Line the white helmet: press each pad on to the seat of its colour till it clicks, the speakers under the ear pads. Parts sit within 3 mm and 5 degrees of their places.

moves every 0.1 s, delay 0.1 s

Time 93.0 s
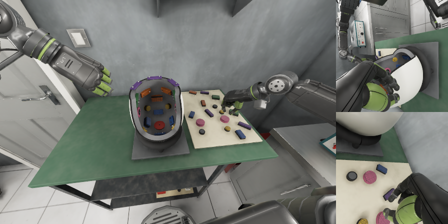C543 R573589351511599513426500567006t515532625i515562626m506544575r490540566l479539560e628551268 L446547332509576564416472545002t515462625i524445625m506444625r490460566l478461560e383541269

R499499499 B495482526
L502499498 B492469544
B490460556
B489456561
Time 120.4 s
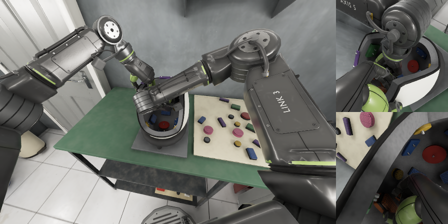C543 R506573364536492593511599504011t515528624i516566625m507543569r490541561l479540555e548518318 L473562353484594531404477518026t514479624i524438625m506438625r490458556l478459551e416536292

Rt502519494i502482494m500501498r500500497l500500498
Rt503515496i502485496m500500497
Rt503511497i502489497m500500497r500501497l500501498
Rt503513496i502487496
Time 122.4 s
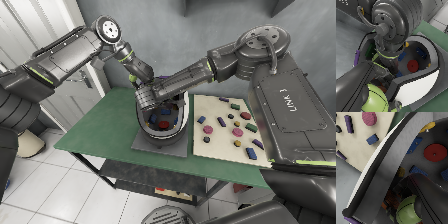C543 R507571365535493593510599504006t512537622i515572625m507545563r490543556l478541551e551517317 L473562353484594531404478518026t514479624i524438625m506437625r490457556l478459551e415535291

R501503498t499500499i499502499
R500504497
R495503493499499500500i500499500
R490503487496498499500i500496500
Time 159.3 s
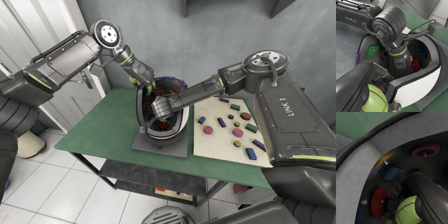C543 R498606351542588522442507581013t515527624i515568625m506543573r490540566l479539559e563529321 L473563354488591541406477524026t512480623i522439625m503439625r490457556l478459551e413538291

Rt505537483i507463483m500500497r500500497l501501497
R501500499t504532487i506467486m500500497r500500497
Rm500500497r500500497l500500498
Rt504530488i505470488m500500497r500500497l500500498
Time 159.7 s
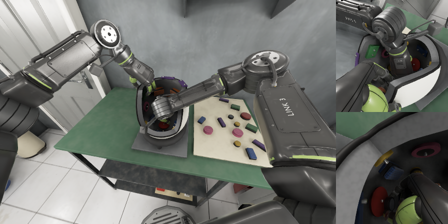C543 R498606351542588522442507581011t515529624i515567625m507543569r490540562l479540556e563529321 L473563354488591541406477524026t512480623i522439625m503439625r490457556l478459551e413538291

Rt503525491i504474491m500500497l500500498
R501499499t503520493i504479493m500500497r500501497l500501498
R500497499t502519494i503480494m500500497l500501498
R498494498t502515496i503484496m500501498l500501498
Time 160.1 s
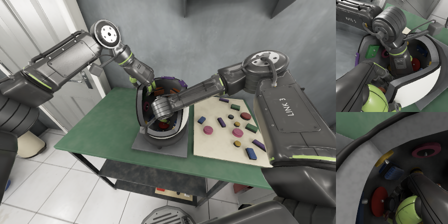C543 R498606351542588521442508581012t515528624i515568625m507543566r491540559l479540553e563529321 L473563354488591541406477524026t512480623i522439625m503439625r490457556l478459551e413538291

R497492497t501510498i502488498m500501498r499501499
R497490497t501509498i502490498m500501499r499501499l500501499
R496489497t501511498m500501499
R496489497r500501499
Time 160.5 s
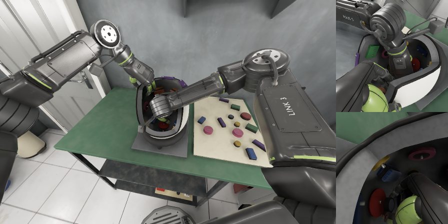C543 R497603350542588521442508581014t515526624i515567625m507544563r490541557l478541551e562528321 L473563354488591541406477524026t512480623i522439625m503439625r490457556l478459551e413538291

R498492497r500502499
hold
hold
Rt501510497i501491498
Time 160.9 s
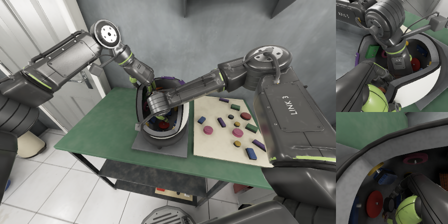C543 R496600350542588522442508581015t515527625i515568625m507545563r490543556l478542551e561526320 L473563354488591541406477524026t512480623i522439625m503439625r490457556l478459551e413538291

R501498499
R501490494499498501500e504493497
R501480488497496503500t501511497i501490497e512487494
R504470482495492506500t502513497i502488497
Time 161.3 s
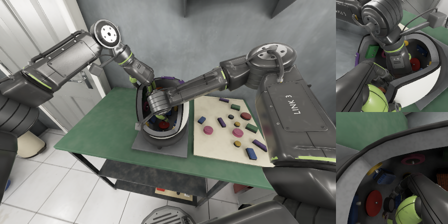C543 R496598348541589521441508580015t515527624i515568625m507545563r490543556l478542551e562525320 L473563354488591541406477524026t512480623i522439625m503439625r490457556l478459551e413538291

R508464479495489508500t502514496i502486496
R509463481496487509500t502518495i502483495
R507464484498487509500t502522493i502479493
R506463488501488510500t503526491i504475491e535496483
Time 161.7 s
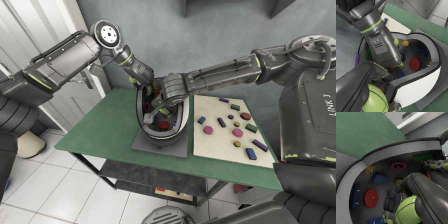C543 R497583340526594522427504568014t515527624i515567625m507545563r490543556l478542551e576520314 L473563354488591541406477524026t512480623i522439625m503439625r490457556l478459551e413538291

R505463492503488511500t503525492i504476492e534499482
R505462496505489512500t502520494i503481494e533504483
R505461500507490513500t502515496i501485496e531507484
R505463506508493513500i501486496e527509486
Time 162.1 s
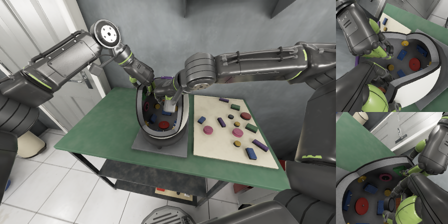C543 R499567338505595531417487554013t515527624i516567625m507545563r490543556l478542551e592520307 L473563354488591541406477524026t512480623i522439625m503439625r490457556l478459551e413538291

R505467511510495513500t501514496i501487496e523511487
R508470518512498512500t501513497i501487497
R513472524513500511500i502488497
R520478531513503509500
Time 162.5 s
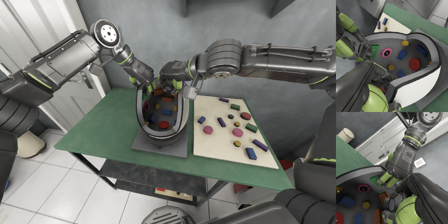C543 R501551345486588546418464544014t515527624i515567625m507545563r490543556l478542551e602524300 L473562354488591541406477524026t512480623i522439625m503439625r490457556l478459551e413538291

R527485536512506506500t501514496i502487496
R529494535509507503500t501512497i501488497
R528502532506508501500t501513497i501487497
R527509529504508499500e507508496
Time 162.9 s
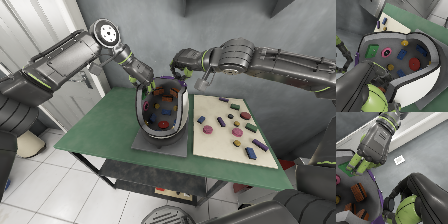C543 R512546360484578560425451544014t515527624i515567625m507545563r490543556l478542551e609531296 L473562354488591541406477524026t512480623i522439625m503439625r490457556l478459551e413538291

R525514525501508498500e505505497
R525519524499508497500t501512497i502488497
R526524523497508497500i502489497
R529530524495509496500t501511497i502490497
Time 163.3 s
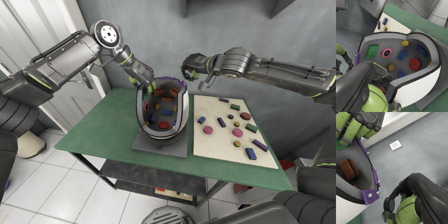C543 R524554373494578562429453553014t515527624i515567625m507545563r490543556l478542551e612534295 L473563354488591541406477524026t512480623i522439625m503439625r490457556l478459551e413538291

R532536525493510494500t501512497i502489497
R532540524492511493500t501511497i502490497
R532542523492512492500t501514496i502486496e494503508
R533543521492511492500t502520494i503481494e491501510
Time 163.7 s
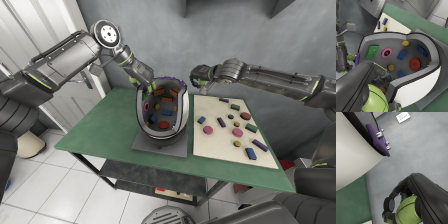C543 R538571383510585552435465568014t515527624i516567625m507545563r490543556l478542551e612538296 L473563354488591541406477524026t512480623i522439625m503439625r490457556l478459551e413538291

R533543519491511492500t502526491i503475491e491504511
R533544518491512491500t503531488i504470488e489506513
R532543517492512491500t503527491i504474491
R530541514493511491500t503529489i504472489
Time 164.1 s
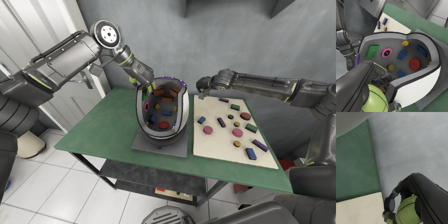C543 R553591392529588537445484582013t515528624i517567625m507545563r490543556l478542551e608540301 L473563354488591541406477524026t512480623i522439625m503439625r490457556l478459551e413538291

R527537512494509492500t505532487i501470487
R522532509496508493500t507533486i503469486
R517526507497506495500t506529489i503473489
R510519503498503497500t506524492i501477492
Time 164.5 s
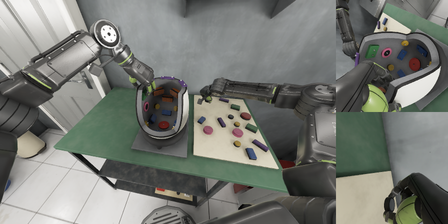C543 R565607397543587524456497590013t514528624i515566625m507545563r490543556l478542551e603544306 L473563354488591541406477524026t512480623i522439625m503439625r490457556l478459551e413538291

R504514500t503516496i502485496m500501499r500500499l500500499e495503504
R500507499t501508498i501494499m500501498r500501499e495500504
Rt500506499i501495499m500500499
Rt500505499i501496499m500499502r500500501l501500501
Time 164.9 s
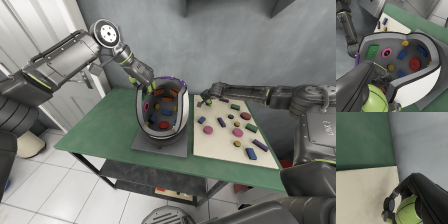C543 R567612398545587522458499591015t517527624i515567625m507546561r490544555l478542550e601545308 L473562354488591541406477524026t512480623i522439625m503439625r490457556l478459551e413538291

Ri501495499m500499503r500499502l501499502
Rt500509498i501492498
Rt500511497i501489497
R500500499t500513497i502488497m500500499r500500499l500500499
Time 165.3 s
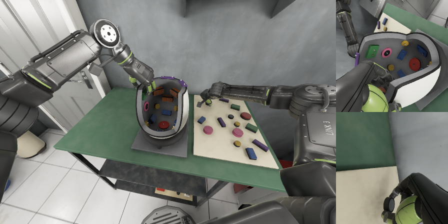C543 R567612398545587522458499591015t516526624i515568625m507545564r490543557l478541552e601545308 L473562354488591541406477524026t512480623i522439625m503439625r490457556l478459551e413538291

R501502499t500514497i502487497l500501499
R500504499i502486496
R500505498t501514496
R500504499i502487497
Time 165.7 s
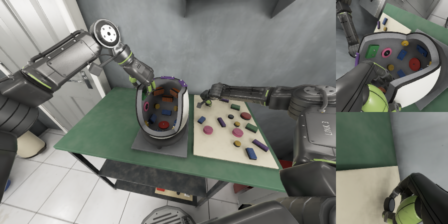C543 R567614398545587522458499591014t515527624i515567625m507545563r490543556l478542551e601546308 L473562354488591541406477524026t512480623i522439625m503439625r490457556l478459551e413538291

R501504499500501500500t501513497i502488497
R500505499t501512497i502489497
R500505499t501511497
R500503499
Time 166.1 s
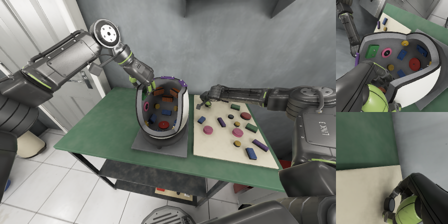C543 R567617398545587522458499591014t515527624i515567625m507545563r490543556l478542551e600547309 L473562354488591541406477524026t512480623i522439625m503439625r490457556l478459551e413538291

R500502499
R500503498t501514497i502487497
R500499499t502518495i502483495 L500499499500500500500
Rt503521494i503480494
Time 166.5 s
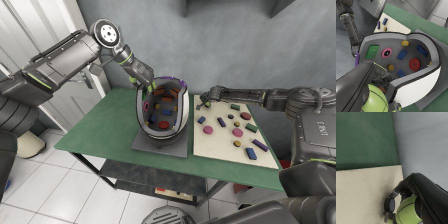C543 R567617398545586522458498591014t514527624i515567625m507545563r490543556l478542551e600548309 L473562354488591541406477524026t512480623i522439625m503439625r490457556l478459551e413538291

hold
hold
R500499498
hold
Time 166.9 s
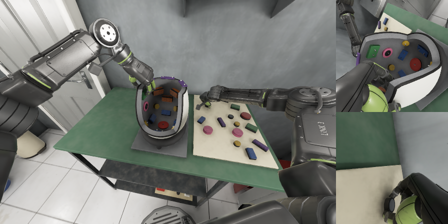C543 R566617398545587522458499591013t515527624i516567625m507545563r490543556l478542551e599547309 L473562354488591540405477524026t511479623i522438625m503438625r490457556l478459551e412538291

Rt502516496i502485496 Lt509444469m502523487
Rt501505499i501495499
Rt500499500i500501500
Rt500497500i500503500 Lm499522489
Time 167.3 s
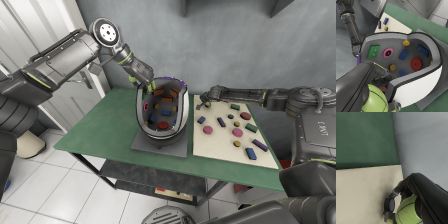C543 R566617398545587522458498591014t515527624i516567625m507545563r490543556l478542551e599547309 L473562354488591541405477523026t512479623i522438625m506438626r490457556l478459551e412537291

Rt500495500i500505500
Rt501493500i500508500m500499505r500498504l500498504
Rt501492500i500509500m500498507r500499504l500499503 Lm495520490
Rt501493500i499509501m500499509r500498507l501498506
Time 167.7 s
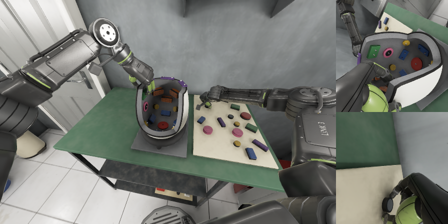C543 R566617398545587522458498591022t514521624i516572625m507544565r490542558l478541553e599547308 L473562354488591541405478523026t512479623i523438625m510438626r490457556l478459551e412538291

R499498498t501495500l500500503
R500495498m500501504r500500504l500500503
R500491499t501505500i501497500r500500503l500499503 Lt509445469i497526489m496522489
R499487499t501519497i502483497m500500499r500500501l501499501
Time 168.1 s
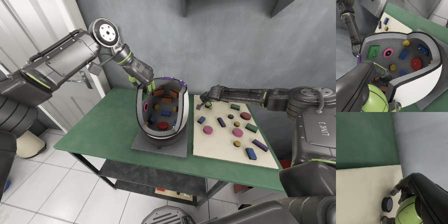C543 R567616397545587522458499591031t515516624i515579626m507544573r490541564l478540557e600547308 L473562354489591541405478523026t512479623i522438625m509437626r490457556l478459551e412538291

R499485499t500502500i500496500m500500501r500499502l501499502
R499486499
R499488498
hold
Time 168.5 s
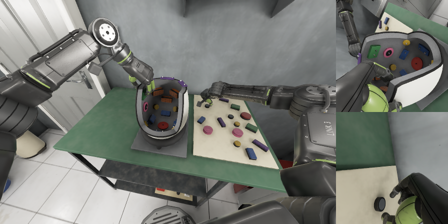C543 R566611397545587522458499591023t515521624i515574626m507544574r490540566l479539559e600545307 L473562354489591541405478523026t514479623i526438625m511438626r490457556l478459551e412537290

hold
hold
Lt508444468i494526488m494522488
R498498499
R497498498
